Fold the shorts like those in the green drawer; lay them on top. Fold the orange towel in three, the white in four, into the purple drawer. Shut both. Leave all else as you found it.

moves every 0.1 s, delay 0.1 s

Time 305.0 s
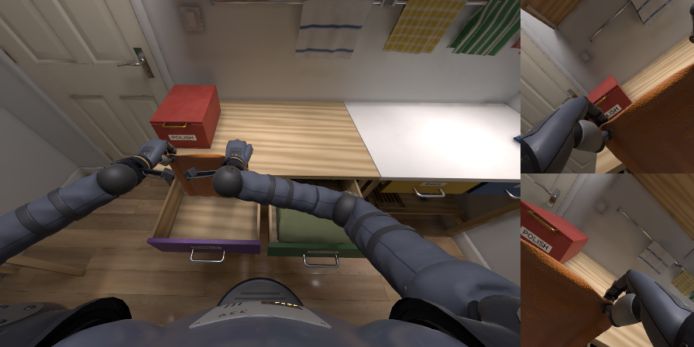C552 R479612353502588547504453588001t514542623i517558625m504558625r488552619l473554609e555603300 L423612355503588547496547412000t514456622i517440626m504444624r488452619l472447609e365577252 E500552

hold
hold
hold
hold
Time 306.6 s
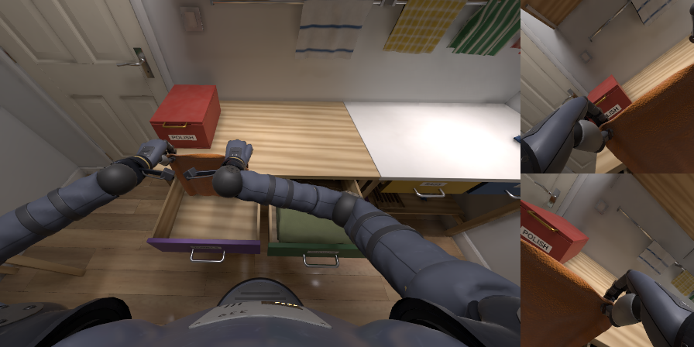C552 R479612353502588547504453588001t514542623i517558625m504558625r488552619l473554609e555603300 L423612355503588547496547412000t514456622i517440626m504444624r488452619l472447609e365577252 E500552

hold
R501502495499500500500e501498501 L500502496499499501500
R500503491498500500500 L499503491498499501500
R500504489 L499504489498500500500
R500504489499500500500 L499504489
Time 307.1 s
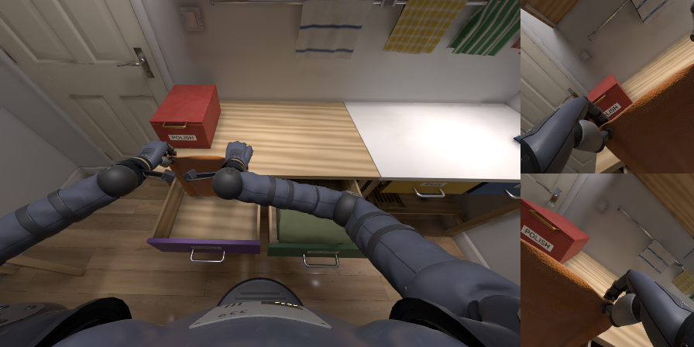C552 R479612351502589546504454589001t514542623i517558625m504558625r488552619l473554609e555603300 L423613353502589546496546411000t514456622i517440626m504444624r488452619l472447609e365577251 E500552

R501504489498500500500 L500504489499500500500
R501504489 L500504489498500500500
R500505488498500500500 L500505488
R500505488 L499504488499500500500
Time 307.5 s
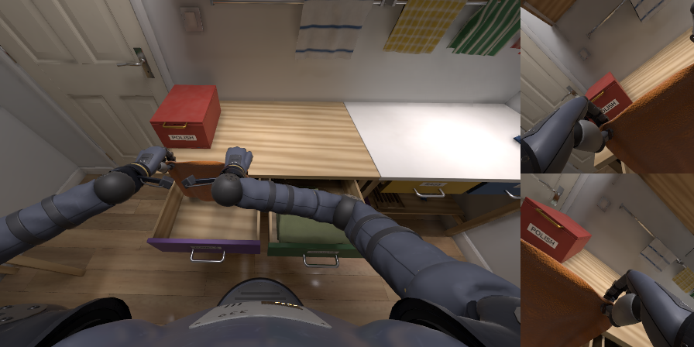C552 R479614346502590544504456590001t514542623i517558625m504558625r488552619l473554609e555605298 L423614349502590544496544410000t514456622i517440626m504444624r488452619l472447609e363574249 E500552

R500505488 L499504488499500500500
R500505488499500500500 L499504488498500500500
R500505488498500500500 L499505487
R500505488 L500505487499500500500
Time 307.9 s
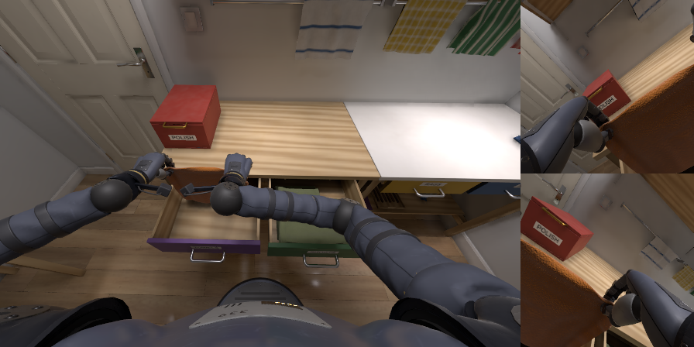C552 R479617341502590543504457590001t514542623i517558625m504558625r488552619l473554609e555607297 L423616344502591542496542409000t514456622i517440626m504444624r488452619l472447609e362570246 E500552

R500505487499501500500 L500506487499500500500
R500506487498500500500 L499507488498500500500
R500509487498500500500e501503497 L499509487498500500500
R501511488498500500500 L500511487498500500500
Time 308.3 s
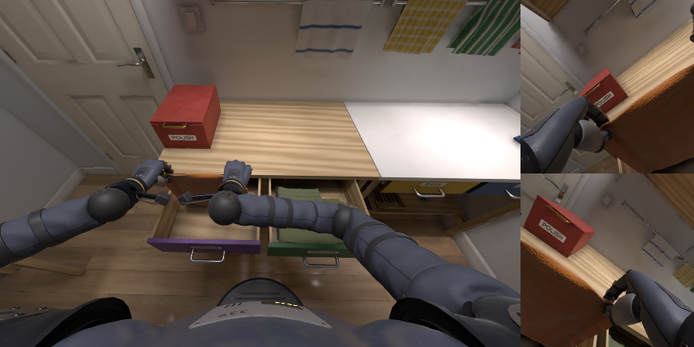C552 R478619336502591541504459591001t514542623i517558625m504558625r488552619l473554609e554609294 L423619338502591541496541409000t514456622i517441626m504444624r488452619l472447609e361566244 E500552

R501512488497500500500 L499512487497500501500
R500513487497500500500 L499513487497500501500
R500514487497500500500 L499513487497500500500
R500514487497500500500 L499514487497500500500
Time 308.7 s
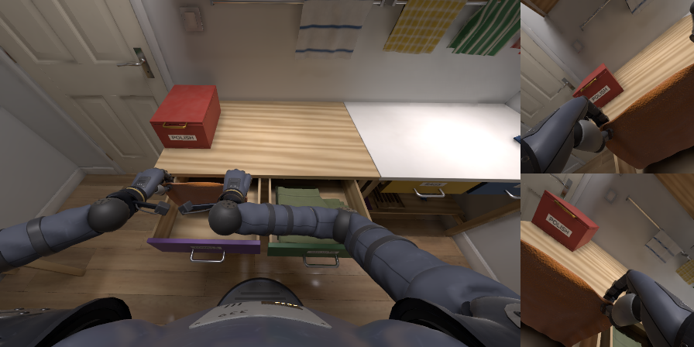C552 R478624330502593537504463593001t514542623i517558625m504558625r488552619l473554609e554612292 L422624333501593538495538407000t514456622i517441626m504444624r488452619l472447609e361564243 E500552

R500513487 L500514487497500500500m501509496
R500513487498500500500 L500514487
R501514487497500500500 L499514487497500500500
R500514487497500500500 L499514487497500500500
